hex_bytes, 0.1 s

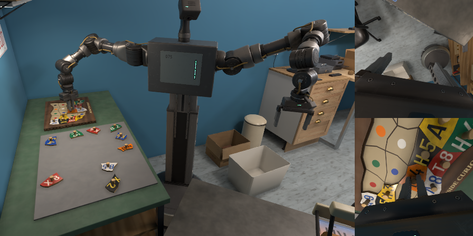R -685 683 1388, 0 100 0, 49 0 87, 14. L 510 461 856, 0 100 0, -99 0 16, 110. Base. Camera 718, 2 46 89, 100 -4 0

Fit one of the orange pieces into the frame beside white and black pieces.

7FE80C7FF800800800B93800800800800800800000800800800
